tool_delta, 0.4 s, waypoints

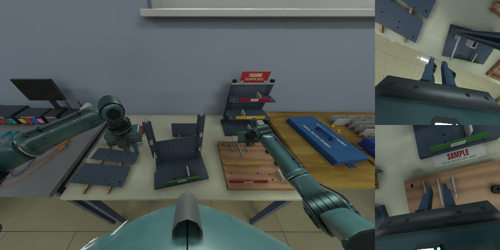R 323 571 492, 0 87 50, 100 0 0, 24. L -220 418 305, 1 100 0, 98 -1 20, 20. Base. Head 0 42. Camera 642, 0 67 74, 100 0 0

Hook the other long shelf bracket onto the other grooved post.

R475500546500501501500 B500500500
